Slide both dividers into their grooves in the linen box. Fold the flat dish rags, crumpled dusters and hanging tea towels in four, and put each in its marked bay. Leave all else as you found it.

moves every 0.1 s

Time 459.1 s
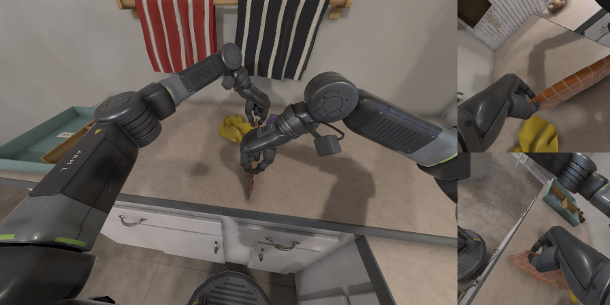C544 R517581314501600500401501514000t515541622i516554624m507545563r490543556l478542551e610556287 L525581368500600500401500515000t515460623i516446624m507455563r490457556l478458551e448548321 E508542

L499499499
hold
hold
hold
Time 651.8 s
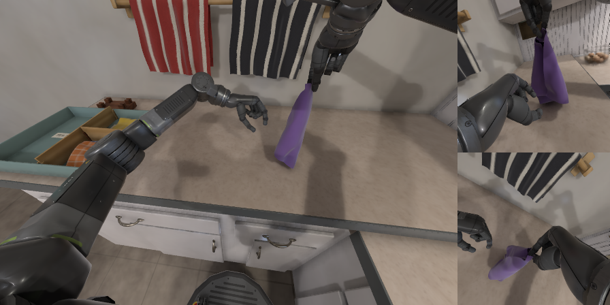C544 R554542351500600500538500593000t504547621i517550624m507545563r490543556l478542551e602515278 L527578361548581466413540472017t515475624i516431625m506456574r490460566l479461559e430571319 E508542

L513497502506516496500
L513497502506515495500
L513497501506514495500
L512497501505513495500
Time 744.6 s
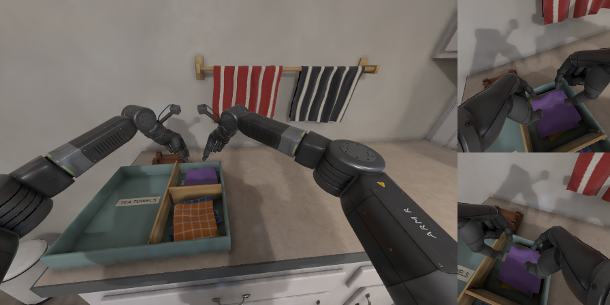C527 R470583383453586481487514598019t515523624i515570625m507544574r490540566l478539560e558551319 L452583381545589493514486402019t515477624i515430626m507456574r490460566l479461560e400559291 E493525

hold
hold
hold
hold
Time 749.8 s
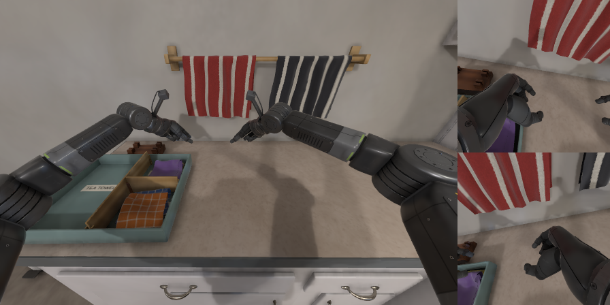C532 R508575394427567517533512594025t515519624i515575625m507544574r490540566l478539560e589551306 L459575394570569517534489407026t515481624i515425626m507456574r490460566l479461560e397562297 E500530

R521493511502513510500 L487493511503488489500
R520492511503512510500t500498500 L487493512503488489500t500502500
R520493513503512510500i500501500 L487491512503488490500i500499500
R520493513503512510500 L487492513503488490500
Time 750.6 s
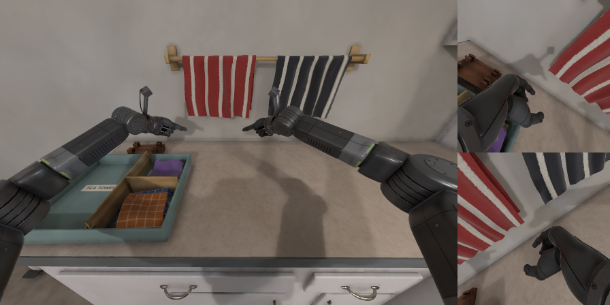C532 R524569407423545546558519579028t515517624i515577625m506544574r490540566l478539560e594555304 L449569407576546546558482421029t515483624i515423626m507456574r490460566l479461560e395565295 E500530

R519492522503512510500 L489490523503488490500
R519491524503512510500 L489490524503488490500
R518492523503512509500 L490490523503488490500
R517492522502511508500 L490491522502489491500
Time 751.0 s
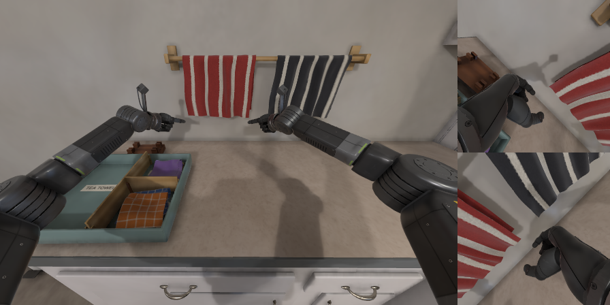C532 R530566416426534558566524571028t515517624i515577625m506544574r490540566l478539560e592556305 L445565416574535557566477429029t515483624i515423626m507456574r490460566l479461560e400565299 E500530

R514494518502509507500 L492493518502491493500
R511495514502507506500 L495493513502493494500
R506497507 L498496507
hold
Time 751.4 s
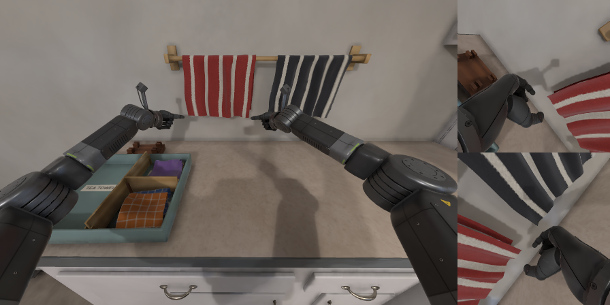C532 R534564422429527565571528565028t515517624i515577625m506544574r490540566l478539560e588557306 L442563423571527565570472435029t515483624i515423626m507456574r490460566l479461560e404565301 E500530

hold
L500498498
hold
R500499500 L500499500
R499499502501500500500 L501498502501500500500
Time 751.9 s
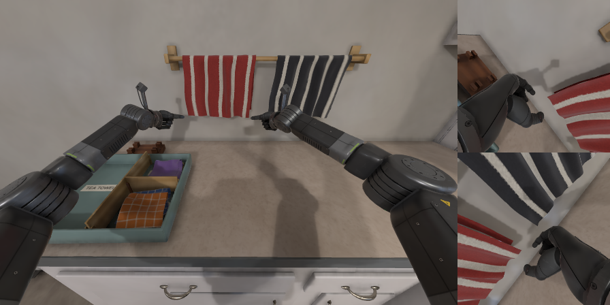C532 R534564423429527565571527565028t515517624i515577625m506544574r490540566l478539560e588557307 L442563423571527565571472435029t515483624i515423626m507456574r490460566l479461560e405565302 E500530

R497500505503500500500t501499500i500501500 L502498505t500501500i500499500
R496500507504501500500 L502498508502500500500
R494500509505500500500t500498500 L503499511503500500500
R494500510505500500500i500501500 L503499512t500501500
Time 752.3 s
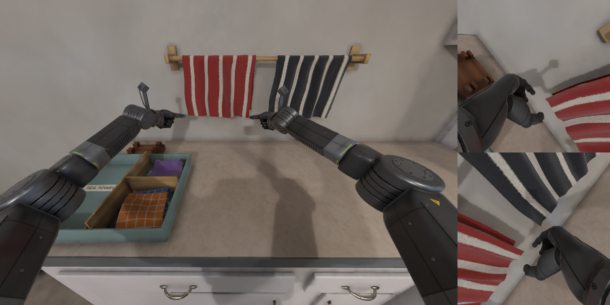C532 R533564426430524567571524566030t515516624i515578625m506544574r490540566l478539560e584559308 L442563426571526565570474434030t515484624i515422626m507456574r490460566l479461560e408565304 E500530

R493501511504500500500i500501500 L505499512502500500500t500502500i500499500
R494500511503501500500t500499500 L505498511502499500500
R493499510503500500500t500499500i500501500 L506498510i500498500
R493498510502500500500 L506498510i500499500
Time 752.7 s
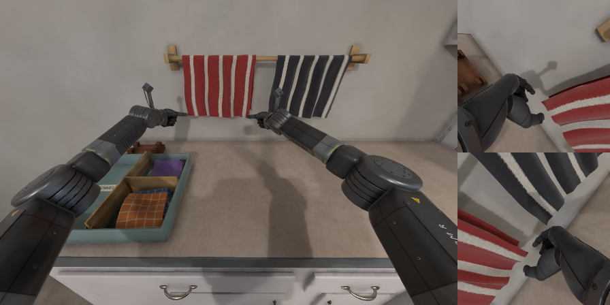C532 R530565430429521568571521567031t515515624i515578625m506544574r490540566l478539560e578560310 L444563431571524566571475434032t515485624i515421626m507456574r490460566l479461560e415564306 E500530

R493498511 L507498510501500500500
R493498513 L509498511
R493498512 L510498509
R492498508 L512498506
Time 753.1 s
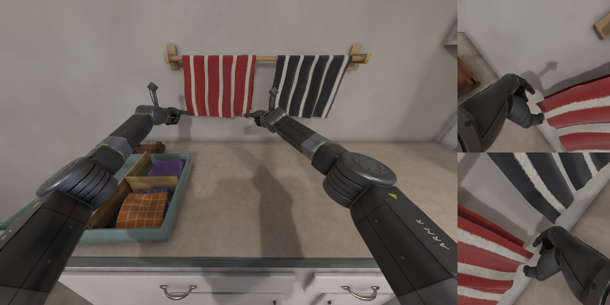C532 R527565436429521567571521568032t515515624i515579625m506544574r490540566l478539560e567559312 L447562436571524566570476433032t515486624i515421626m507456574r490460566l479461560e425561310 E500530

R491498503 L512498502
R490498499 L513497499
R490497498 L514497497
R488497497 L515497497
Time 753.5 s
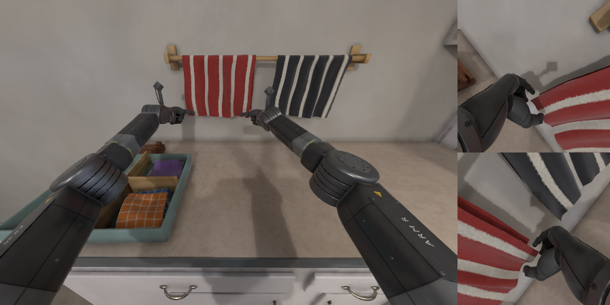C532 R523564437429521568571521567032t515515624i515579625m506544574r490540566l478539560e560558312 L452562437571524566571476433032t515486624i515421626m507456574r490460566l479461560e429560311 E500530

R489498497 L513498497
R491499497 L511498497
R495499497 L507499497
hold
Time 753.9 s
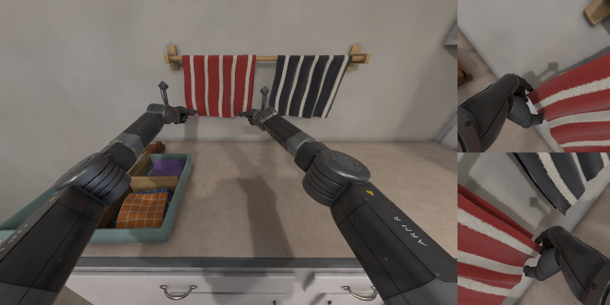C532 R519564437430521568571521567032t515515624i515579625m506544574r490540566l478539560e557558312 L456562437571524566571476433032t515486624i515421626m507456574r490460566l479461560e431560311 E500530

hold
hold
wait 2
R501499496 L501499495
R501499495
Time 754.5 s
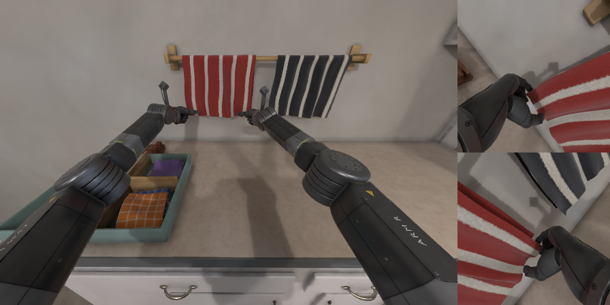C532 R519564437430521568571521567032t515515624i515579625m506544574r490540566l478539560e557558312 L456562437571524567571476434032t515486624i515421626m507456574r490460566l479461560e430560311 E500530

hold
L501498497
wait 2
Rt500503500i500498500 Lt500497500i500502500
Rt501507499i501493499m500500498r500500499l501500499 Lt501493499i501507499m500500499r500500498l500500499
Rt500502500i500498500m499500500r501500500l501500500 Lt500498500i500502500m500500501r500500499l500499500
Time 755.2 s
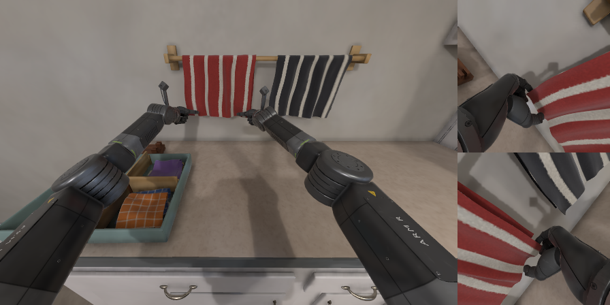C532 R519564437430521568571521567028t515517624i515577625m506544574r490540566l478539560e558558312 L456562437571524566571476433029t515483624i515423625m507456574r490460566l479461559e430560311 E500530

Rt500507499i500493499m500500499r500500499l501500499 Lt500493499i500507499m500500499r500499499l500500499
Rt500499500i500501500m500500501r500500501l500500501 Lt500501500i499500500m500500501r500500501l500500501
Rt500504500i500496500m500500499r499500500l500500499 Lt500496500i500505500m500500499r500499500l501500500
Rt500499501i500501501m500500501r500500501l500500501 Lt500501501i500499501m500500501r500500501l500500501
Rt500503500i500496500m500499500r500500499l500500499 Li500499500
Rt500500501i500499500m500500501r500500501l500500501 Lt500501500i500501500
Rt500503500i500497500r500501500 Lt500495499i500507499m500500499r500500499l500500499
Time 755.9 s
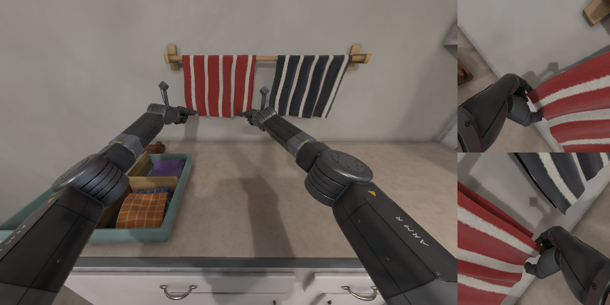C532 R519564437430521568571521567021t515522624i516571625m506543574r490540566l479539559e558558312 L456562437571524566571476433024t515480625i515427625m507456574r490460566l478461560e430560311 E500530

Rt500507499i500493499m500500498r500500498l500500499 Lt500497500i500502500m499500500r500500499l501500500
Rt500504500i500497500m500501500r500499500l500499500 Lt500499500r500500499
Rt500505499i500496499r500499500l500500499 Lt500495499i500504499m500500499l501500499
Rt499499501i499501501m500500502r500500501l500500501 Lt500499500i500502500m500500501r500500501l500500501
Rm500500501 Lt500497500i500503500m501500500l499500500
Lt501493499i501506499m500500498r500500498l500500499
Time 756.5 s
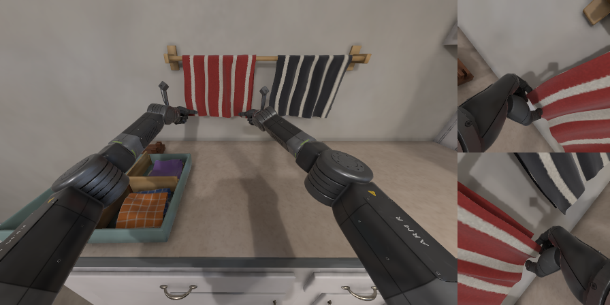C532 R519564437430521568571521567015t515526625i515568626m506544574r490540566l478539560e558558312 L456562437571524566571476433016t515475624i515432625m506456574r490460566l479461560e430560311 E500530

Rt500499500 Lt500499500i500501500m500500501r500500499l501500500
Li499498500m500500501r500500501l501500500
Rt500503500i500497500 Lt499502501i499497501r500500501
Lt500496499i500504499m500500499l500500499
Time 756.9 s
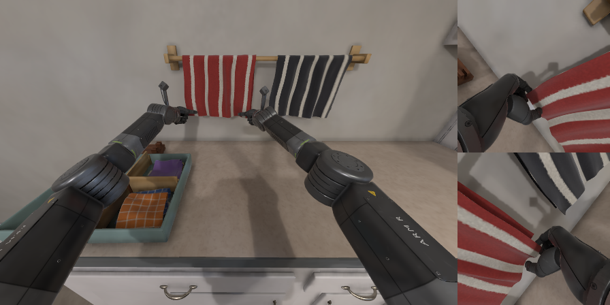C532 R519564437430521568571521567015t515525625i515568626m506544574r490540566l478539560e558558312 L456562437571524566571476433014t515473624i515433625m507456574r490460566l479461559e430560311 E500530

Lt500499500i500501500m499500500l500500501
Lt500498500i500502500l500500501
Lt500494499i501505499m500500499r500500498l500500499
Lt500501500i500499500m500500501r500500501l500500499
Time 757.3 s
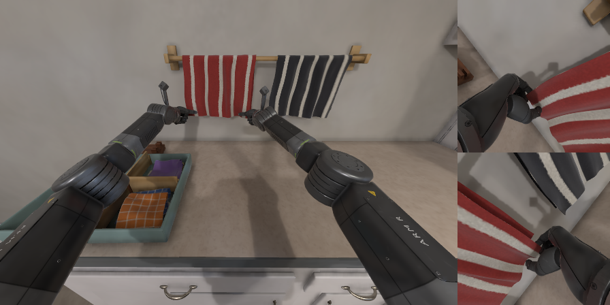C532 R519564437430521568571521567012t515528625i515566626m506544574r490540566l478539560e558558312 L456562437571524566571476433007t515469623i516437624m506457573r490460565l479461559e430560311 E500530

Rt500503499i500496499 Lt500496499i500504499m500500499r500500499
Rt501508498i501491498m500500498r500500499l501500499 Lt500502501i499498501m500500501r500500501l500500501
Rt500502499i500496499m499500500r500500501l501500500
Rt501506499i501494499m500500499r500500499l501500499 Lt500495499i500505499m500500499r500500499l500500499
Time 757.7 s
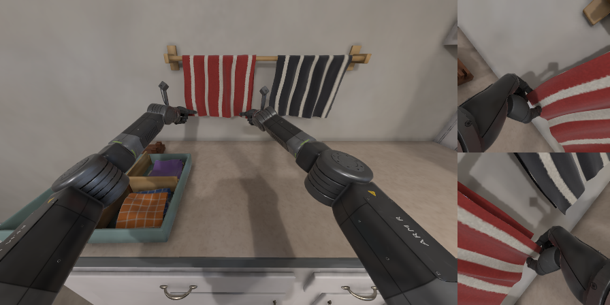C532 R519564437430521568571521567003t515533623i516559625m506544573r490540566l479539559e558558312 L456562437571524566571476433008t515469624i515436625m506457574r490460566l478461559e430560311 E500530

Rt500498501i500503501m500500501r500500501l500500501 Lt500500501i500501500m500500501r500500501l501500500
Lt500497499i500503499m500499500r500499500
Ri499503501 Lt500495499i501505499m500500498r500499498l500500499
Rt500503499i500496499r500500499l500500499 Lt500499500i500502501m500500501r500500501l500500501
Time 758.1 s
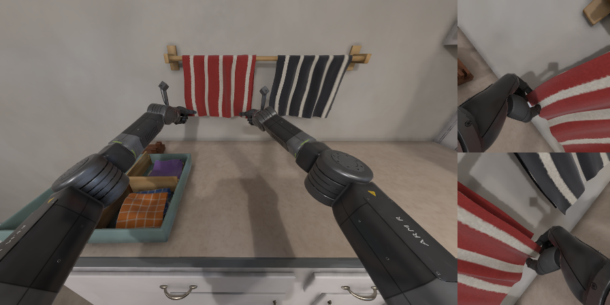C532 R519564437430521568571521567006t515532624i516561626m506544574r490540566l479539560e558558312 L456562437571524566571476433001t516465623i516441624m506456573r490459565l479461559e430560311 E500530

Rt500502500i500498500r500500499l500500499 Lt500498500i500501500m500500501r500501500l499500500
Rt500505499i501496499 Lt499503501i499497501r500500502l500500501
Rt500508498i501493498m500500497r500501498l500500498 Lt500499500i500502500
Rt500499500i500501500m500499500r500500501l501500500 Lt500494498i501507498m500500498r500500498l501500499
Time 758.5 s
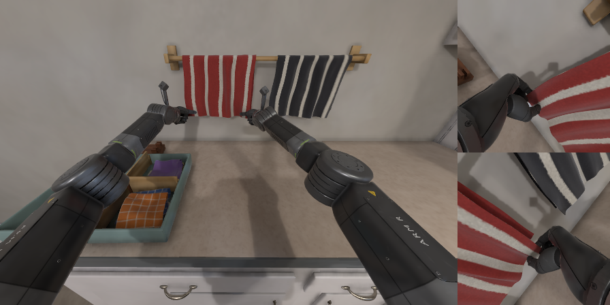C532 R519564437430521568571521567000t516538623i517555624m506544573r490540565l478539558e558558312 L456562437571524566571476433002t515465624i516441625m506456574r490460566l478461559e430560311 E500530

Rm500500501r500500501l500500501 Lt500498501i500503501m499500500r499500500l501500500
Rt500501500i500499500m500500501r500500501l500500501 Lt500498500i500501500
Rt500509498i501492498m500500497r500500497l500500498 Lt501495499i501504499m500500498r500500498l500500499
Rt500500501i500501501m499500500r499500500l501500500 Lt501487496i502512495m501500497l500500497
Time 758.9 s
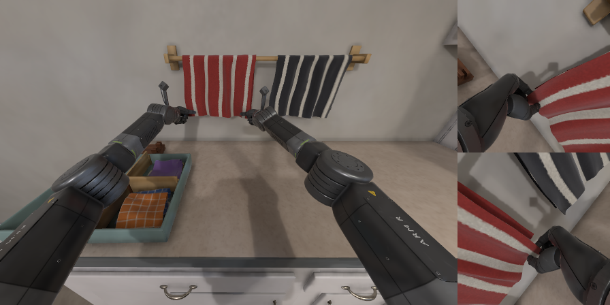C532 R519564437430521568571521567000t516539623i517554624m506543572r490540564l479539558e558558312 L456562437571524566571476433000t516461623i517446624m506456573r490460565l479461559e430560311 E500530

Rt500499501i500502501m500500501r500500501 Lt501490497i502509497l501500497
Rt500505499i500496499m500501500r500501500l501500500 Lm500500497r500500497l501499497
Rt501512496i502488496m501500497r500500497l500500497 Lt500493498i501507498m500500497r500500497
Rt499498501i499501501m500500501r500500501l500500501 Lt500495498i500505498m500500497l500500498
